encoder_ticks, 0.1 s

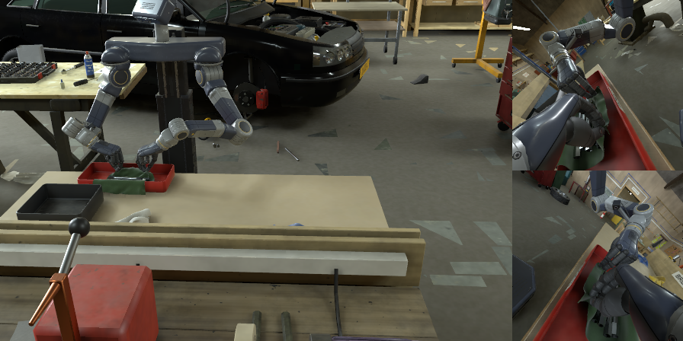R joints 53 35 -55 94 78 -98 -68, 419 -144 872, 0 19 -98, 0 98 19, 0, tips 16 43 124, 23 53 124, 6 47 125, -10 43 56, -22 42 51. L joints 36 47 -75 94 80 -68 -46, 420 -20 871, 0 -19 -98, 0 98 -19, 0, tips 14 -42 124, 23 -55 125, 9 -55 126, -10 -43 56, -22 -42 51. Torso joints 559. Base. Camera 2276 541 1744, -90 -5 -43, -5 100 -1
2650,2442,1418,3113,2936,936,1279,0,16,43,124,23,53,124,6,47,125,-10,43,56,-22,42,51,2453,2586,1191,3112,2958,1277,1523,0,14,-42,124,23,-55,125,9,-55,126,-10,-43,56,-22,-42,51,559,0,0,2048

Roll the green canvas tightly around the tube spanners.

2644,2449,1430,3097,2955,938,1272,0,19,69,111,21,43,120,5,34,117,-10,43,56,-21,42,51,2450,2588,1202,3102,2972,1276,1513,0,18,-68,111,21,-44,120,6,-42,118,-10,-43,56,-22,-42,51,559,0,0,2048
